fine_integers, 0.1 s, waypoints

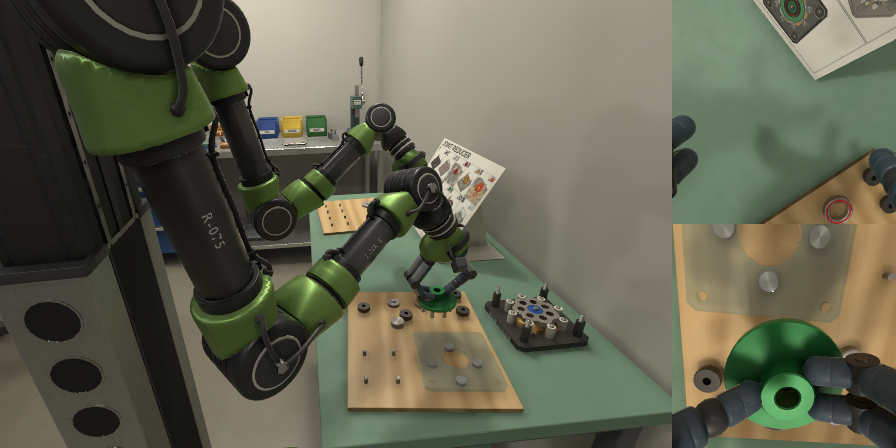R 467 6 95, -2 1 -100, -100 0 2, 22, tips 0 -20 128, 12 19 131, -12 20 131. L 516 281 171, 17 3 -98, 65 -75 10, 111, tips 0 65 146, 12 -64 147, -12 -64 147. Base. Camera 191 -540 515, 13 90 -41, 99 -16 -3
46667,609,9480,22163,-22120,-342,2197,0,-1964,12849,1151,1924,13087,-1151,1961,13065,51607,28099,17119,28916,10951,2691,11125,0,6460,14554,1151,-6394,14704,-1151,-6355,14682,0,0,0

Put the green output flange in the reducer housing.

57459,-199,11197,21248,-22983,-372,773,0,-1386,12577,1151,1331,12793,-1151,1378,12844,51550,28076,17142,28986,10766,2542,11182,0,6536,14561,1152,-6455,14696,-1152,-6368,14668,2,-21,-4
